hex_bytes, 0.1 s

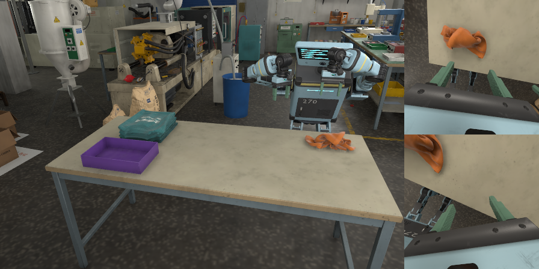R 438 525 1592, 0 100 -1, -90 0 -43, 77. L 683 486 1513, -2 100 -3, -96 -1 27, 77. Base. Camera 788, -1 43 90, 100 3 0

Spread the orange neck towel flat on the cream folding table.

8008008008008008004C38008008008008008004D58078497FE
